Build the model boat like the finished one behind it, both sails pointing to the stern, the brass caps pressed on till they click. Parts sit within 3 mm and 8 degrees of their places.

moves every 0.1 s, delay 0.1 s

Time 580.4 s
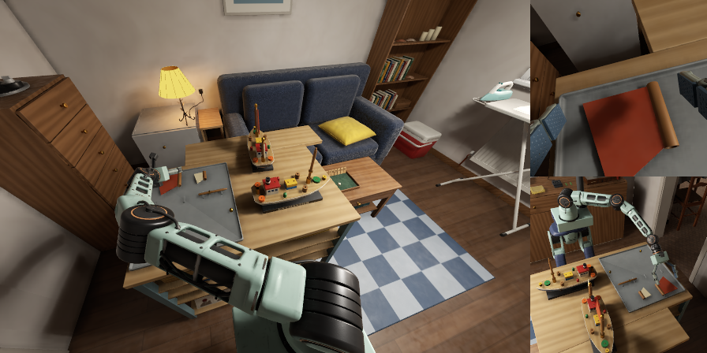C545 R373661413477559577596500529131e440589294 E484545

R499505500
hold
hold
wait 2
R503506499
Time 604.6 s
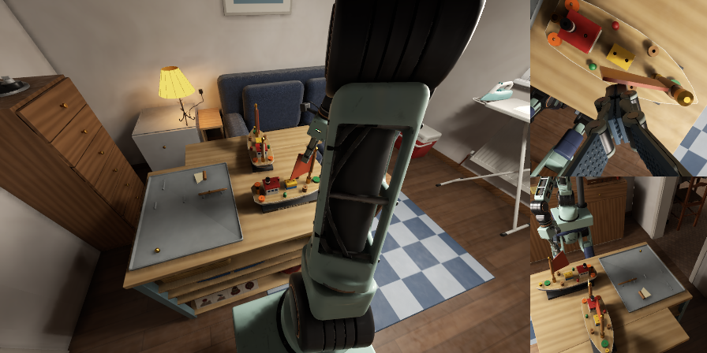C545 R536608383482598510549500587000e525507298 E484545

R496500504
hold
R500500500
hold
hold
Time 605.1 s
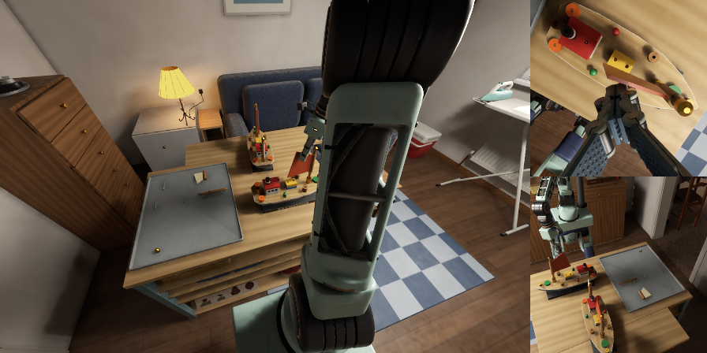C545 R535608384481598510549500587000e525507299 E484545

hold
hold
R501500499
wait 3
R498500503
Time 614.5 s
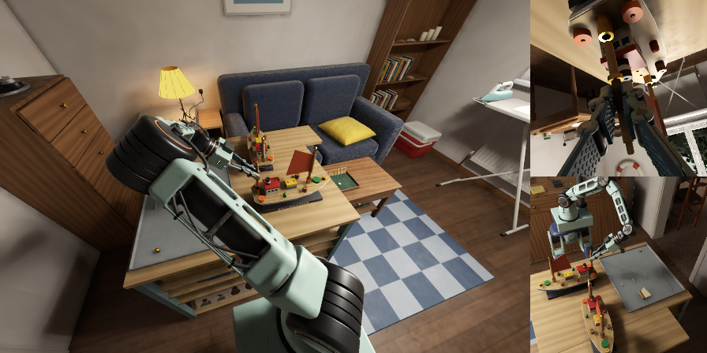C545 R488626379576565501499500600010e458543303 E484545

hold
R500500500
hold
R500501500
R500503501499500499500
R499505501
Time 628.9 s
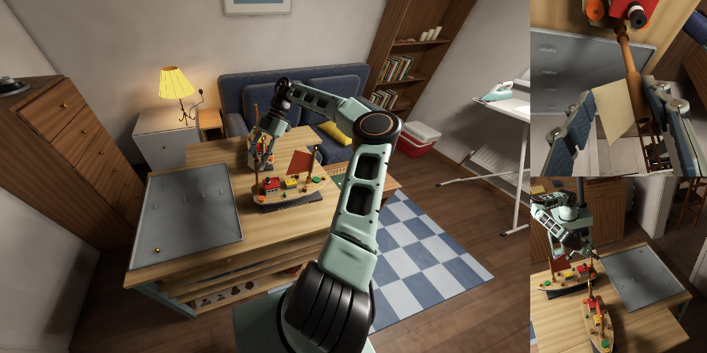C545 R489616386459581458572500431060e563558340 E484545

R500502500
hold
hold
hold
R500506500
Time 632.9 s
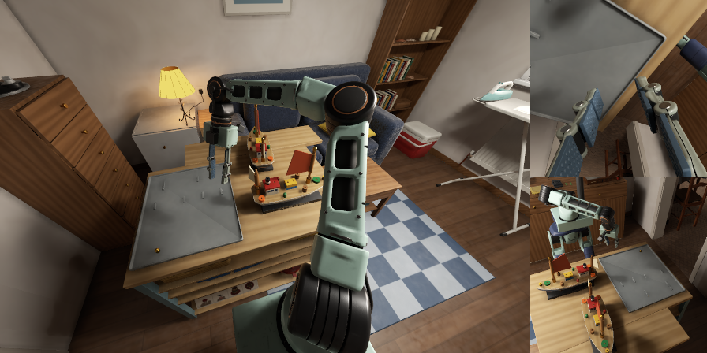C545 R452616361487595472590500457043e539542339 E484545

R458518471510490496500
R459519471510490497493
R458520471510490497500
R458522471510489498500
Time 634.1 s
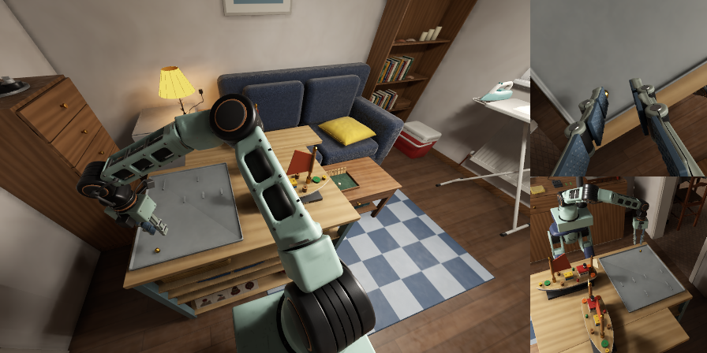C545 R402647326501599510600500498031e486546333 E484545

R481534488504496501500
R491526494503498501500
R497514498
R500505499
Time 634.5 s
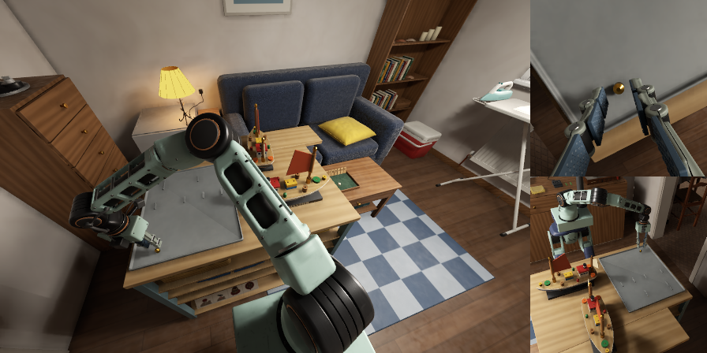C545 R395660321500599516600500503031e474554329 E484545

hold
hold
hold
hold
R499506501499499500500
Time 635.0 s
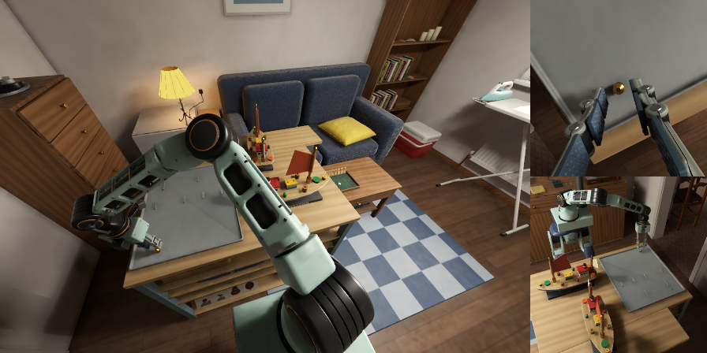C545 R395661321499599516600500502031e474554329 E484545

R499513501
R499521501
R500523500
R500517500
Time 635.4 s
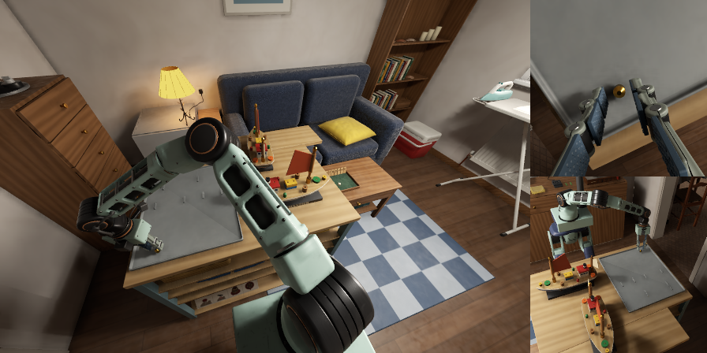C545 R395667322499599515600500503031e472559330 E484545

R500507500
hold
hold
R500500500500500500469
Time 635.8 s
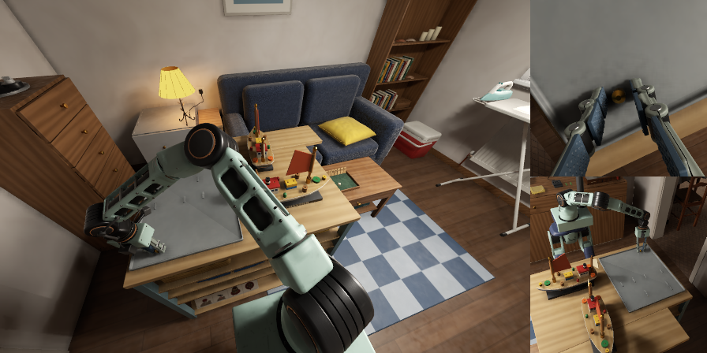C545 R395670322499599515600500503031e471560330 E484545

hold
hold
hold
hold
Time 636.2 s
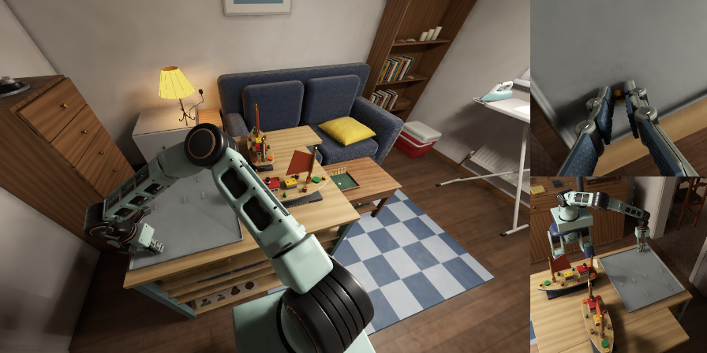C545 R395670322499599515600500503015e471560330 E484545

hold
hold
hold
R500491500
R502481501
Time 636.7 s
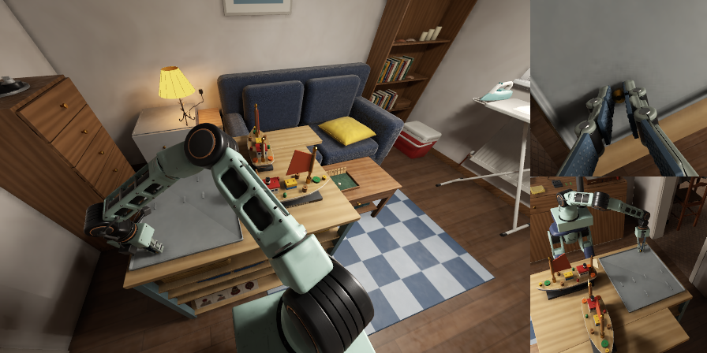C545 R395669322499599515600500503015e472559330 E484545

R507468504500498500500
R514461508500497500500
R522458513500496499500
R529460517499495499500
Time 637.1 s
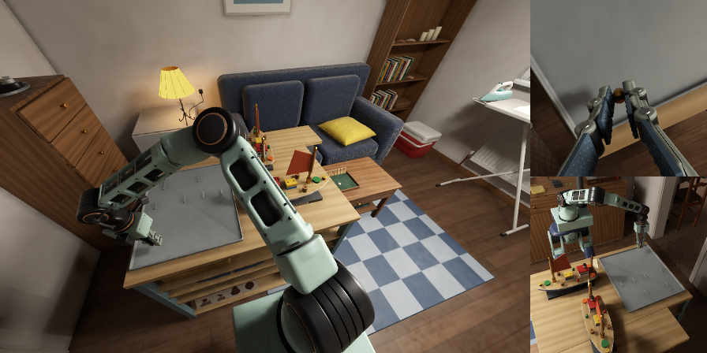C545 R401653325498599516600501508015e481548331 E484545

R533465520499495499500
R536468523499495499500
R538471523499494499500
R539473524500493499500
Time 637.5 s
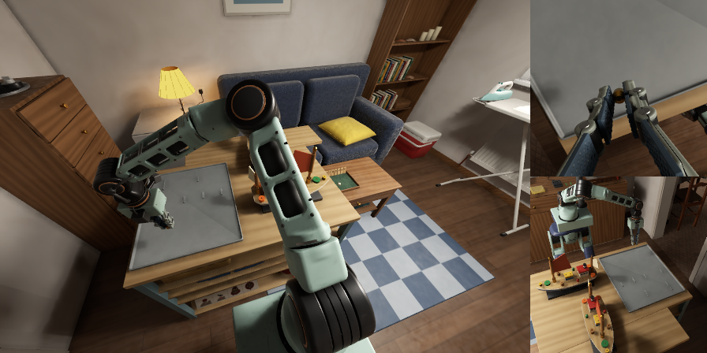C545 R414641333497599514599501515015e495540333 E484545

R540475525500493499500e546487502
R540477525499494499500
R542478526499494499500
R542479525500493499500
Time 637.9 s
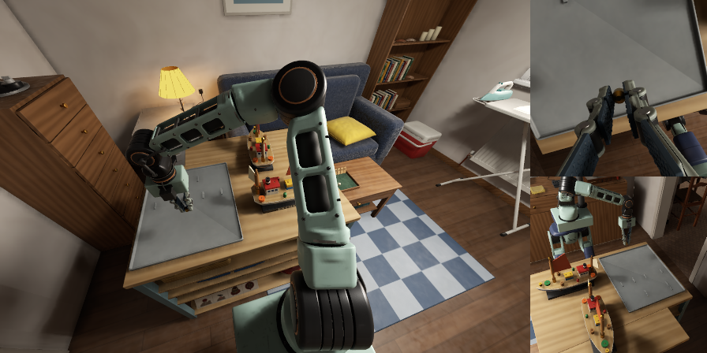C545 R434628346496599514597501526015e521532333 E484545

R542480525500493499500
R542482526499493499500
R543483526499493499500
R544484526500493499500
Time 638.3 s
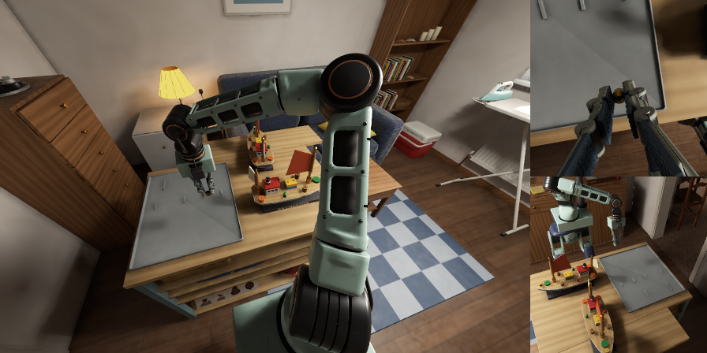C545 R452620357494599513593501537015e540530330 E484545

R544485526500494499500
R544486527500494499500
R543487527500494499500
R543489527500495499500
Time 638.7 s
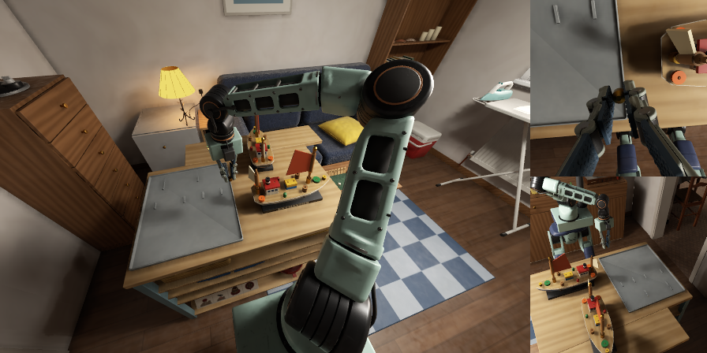C545 R471614368493599512589500546015e556532326 E484545

R544492527500496499500
R542496526500496499500
R530503518
R518509511500499499500
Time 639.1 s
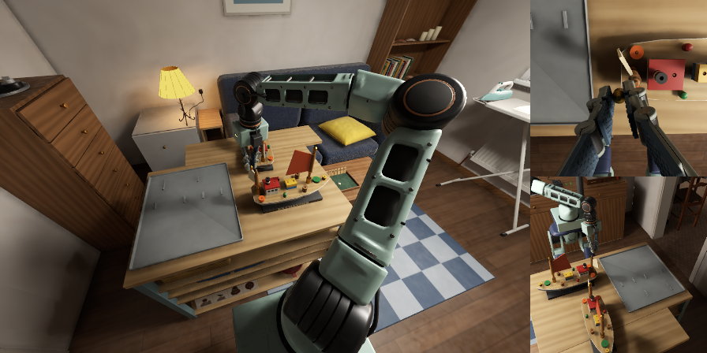C545 R487611378493599511586500550015e565535324 E484545

R507508505
hold
hold
hold
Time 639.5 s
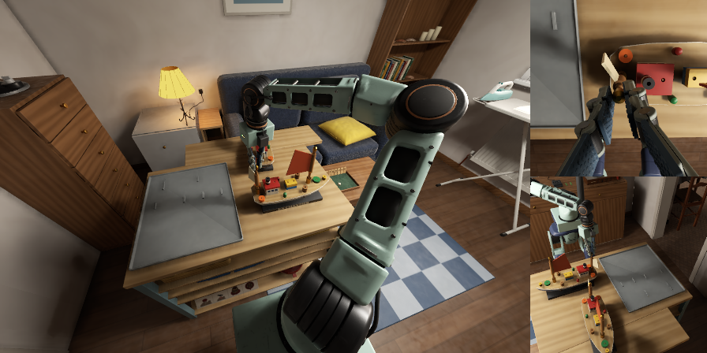C545 R490614380494599511586500551015e567537324 E484545

hold
R500501500501500501500
R500502501
R500504501
R500505501
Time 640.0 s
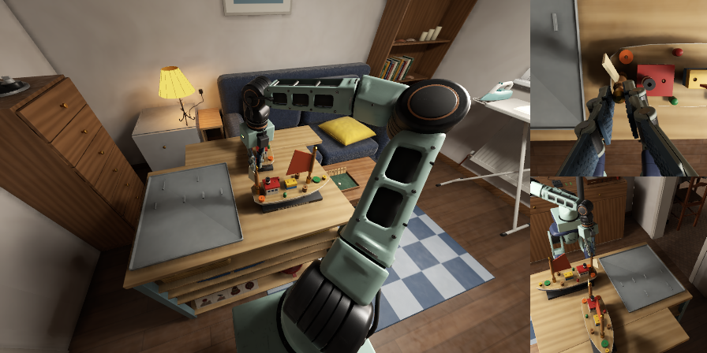C545 R490614381493599512586500551015e568537323 E484545

R500505500
R500504500
R500503500
hold
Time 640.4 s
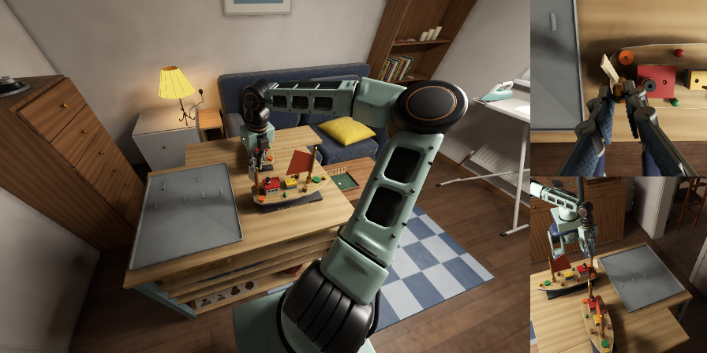C545 R490616381493599512586500551015e568538324 E484545

hold
hold
R500502500
R500505500
R500507500
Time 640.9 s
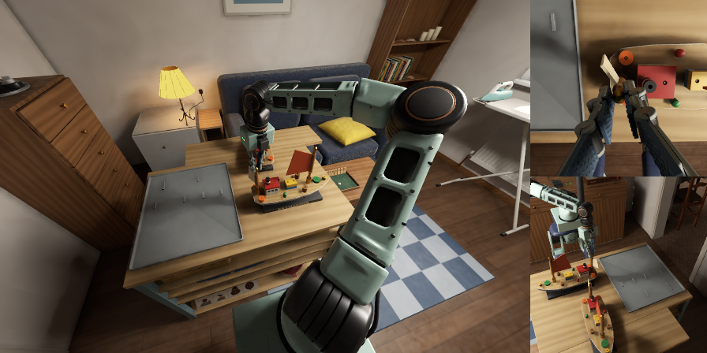C545 R490617381493599512586500551015e568538324 E484545

R500507500
R500510499
R501511499
R501511500
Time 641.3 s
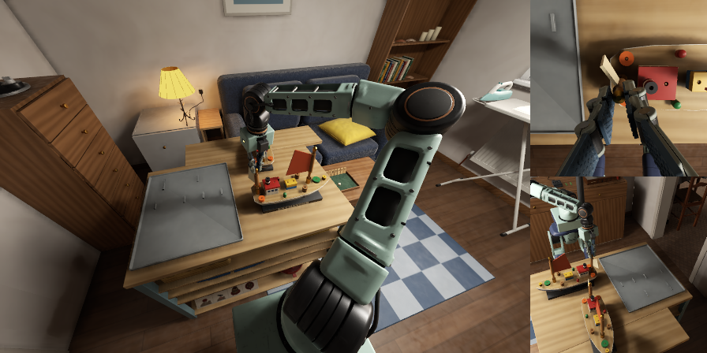C545 R489618381493599513586500550015e568539325 E484545

R501509500
R501504500
R501499500
R501496500
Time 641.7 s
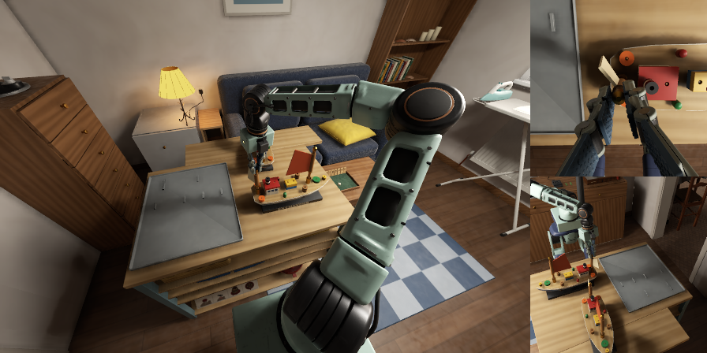C545 R490619381493599513586500550014e568539324 E484545

R500494500
R500495500
hold
hold
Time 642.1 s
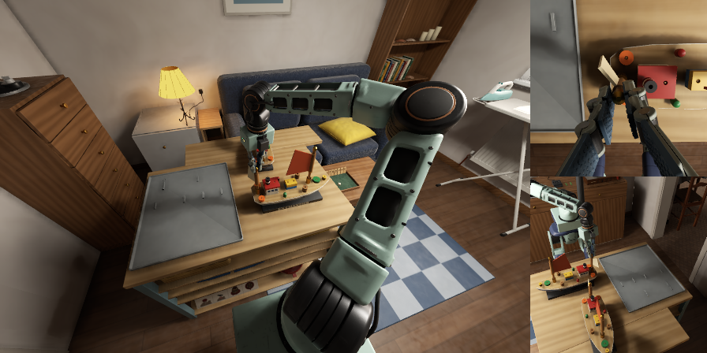C545 R490617381493599512586500551014e568538324 E484545

hold
R500503500
R500506500
R500505500
hold
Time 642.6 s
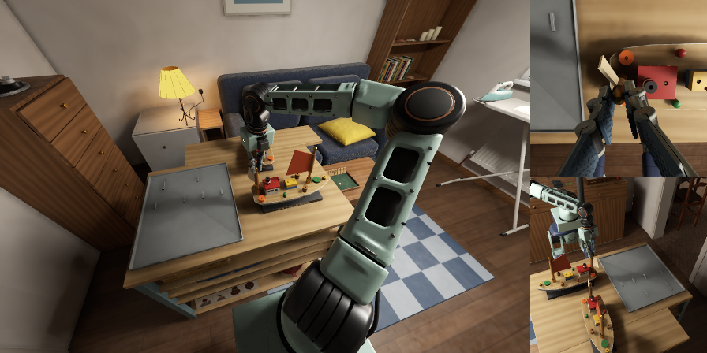C545 R490619381493599512586500551014e568539324 E484545

hold
R500500500500500500510
hold
hold
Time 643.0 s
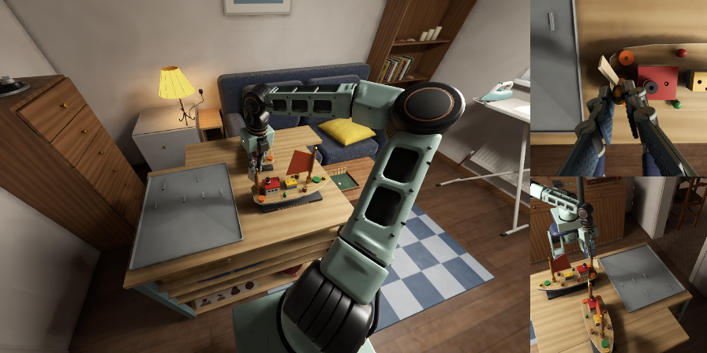C545 R490619381493599512586500551021e568539324 E484545

hold
hold
hold
R500493500
R500485501500499500489
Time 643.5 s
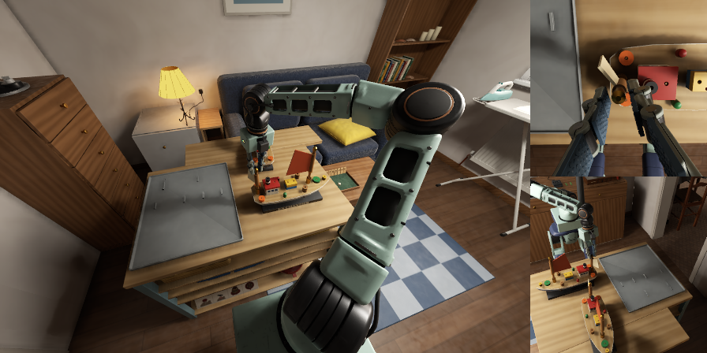C545 R490619381493599512586500551024e568539324 E484545

R499478507498496499500
R498478514497492499476
R497494522496488498500
R497513525496486497500
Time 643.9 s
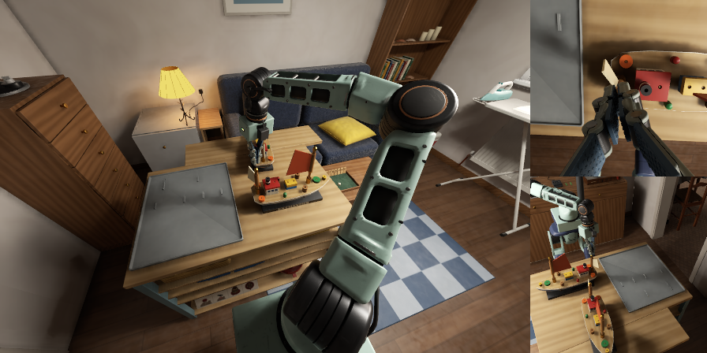C545 R489610385493599509582500558000e566539326 E484545

R497528521496487497500
R498534512497490497500
R500531505499494498500
R500522501
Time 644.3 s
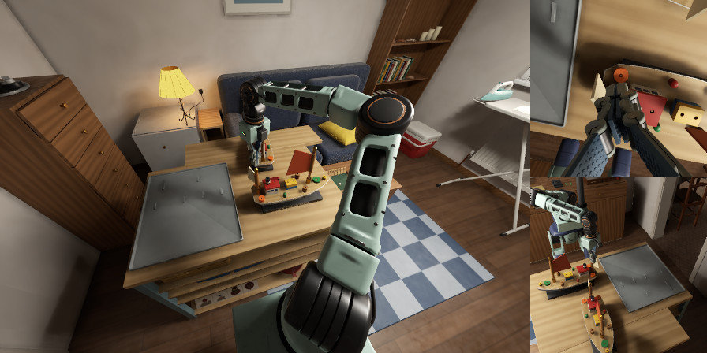C545 R488622392497600502571501571000e560548335 E484545

R497511495
R493504491
R488500491
R486499491
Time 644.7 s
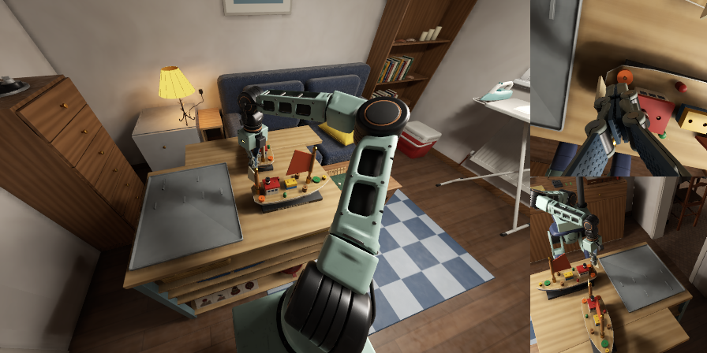C545 R486626390497600503570500571000e560549337 E484545

R486500490
R488500490
R492500490
R495500491
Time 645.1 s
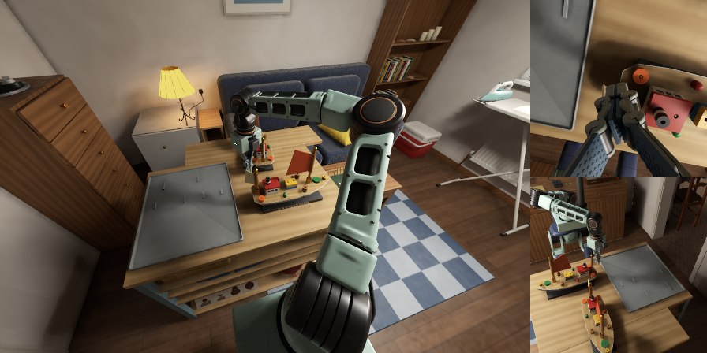C545 R480626385497600503570500571000e557548337 E484545

R498500495
hold
hold
R499500496
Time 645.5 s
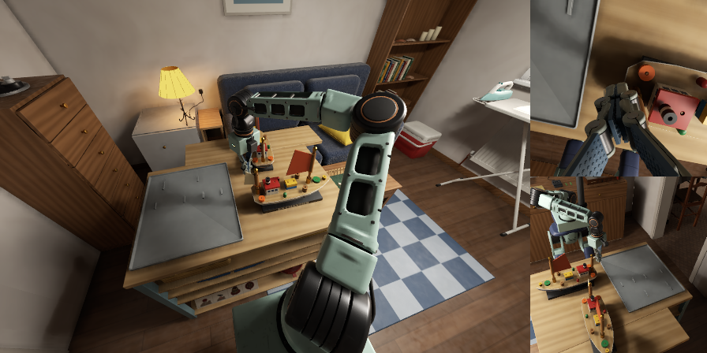C545 R480626384497600503570500571000e557547337 E484545

R499500493
R499500492
R499500494
hold
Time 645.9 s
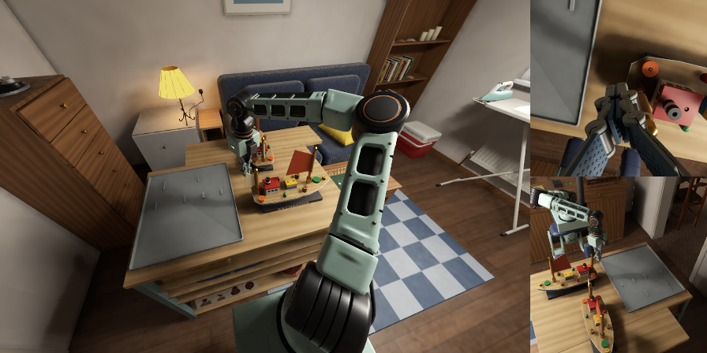C545 R479626381497600503570500571000e558547336 E484545

hold
hold
R498493506
R496484510500500500510
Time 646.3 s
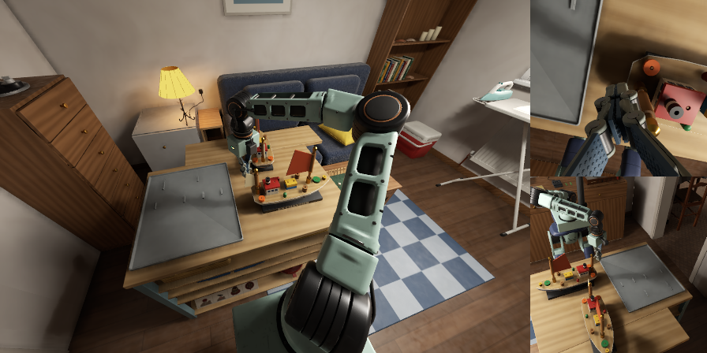C545 R479625382497600503570500571000e557546336 E484545

R493471504500500500509
R492462492500500500538
R491463474
R491470460500500500540
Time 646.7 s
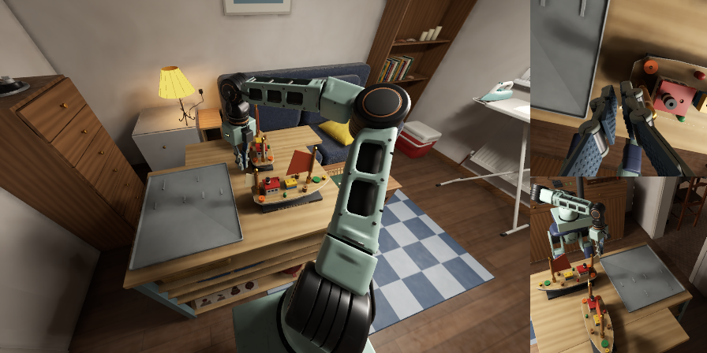C545 R476611378496600503570501571017e555540333 E484545

R492478450500500500540
R493485448500500500540
R493491446499500500537
R493497446499500500500
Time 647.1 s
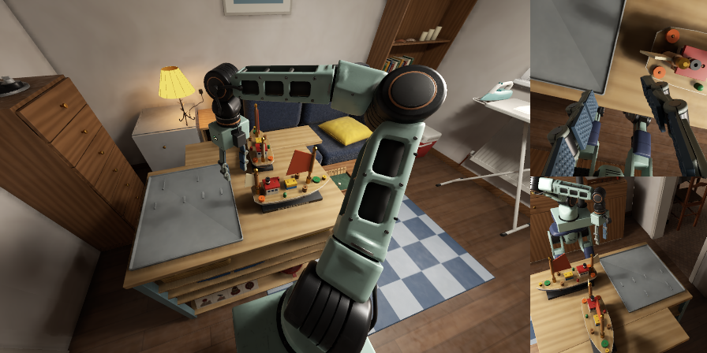C545 R473604359497600504570500571065e557533326 E484545

R494505448
R495511451
R496517465
R498520481
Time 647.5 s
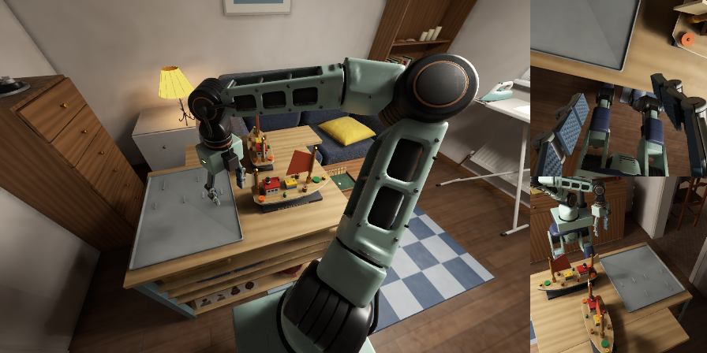C545 R471607338497600504570499571080e559528320 E484545

R499514493
hold
hold
R500500500
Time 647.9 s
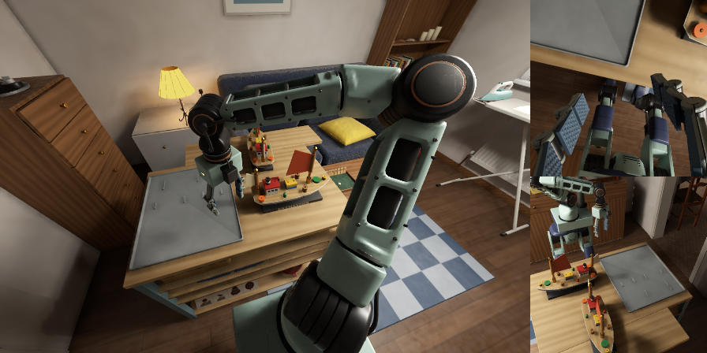C545 R470611334497600503570500571080e559528320 E484545

hold
hold
hold
hold
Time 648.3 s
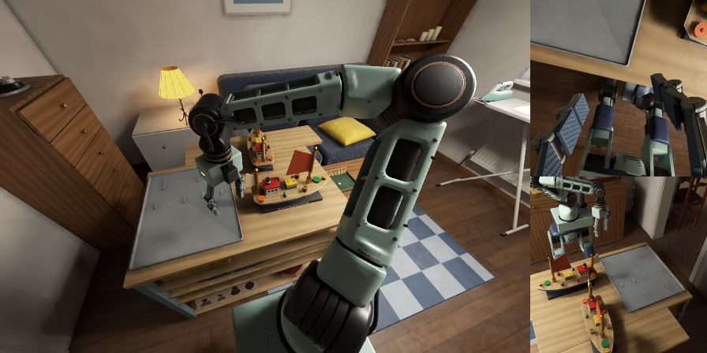C545 R470611334497600503570500571080e559528320 E484545

hold
hold
hold
hold
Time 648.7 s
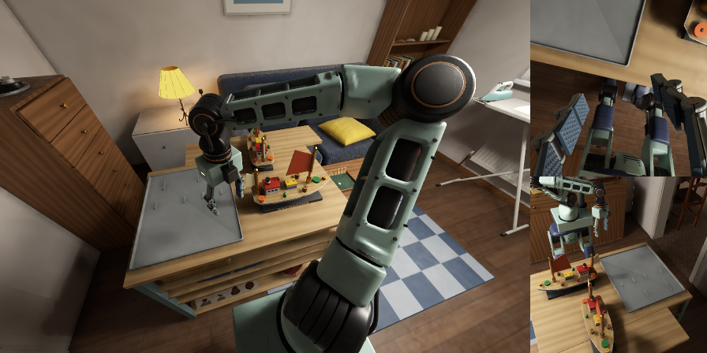C545 R470611334497600503570500571080e559528320 E484545

done
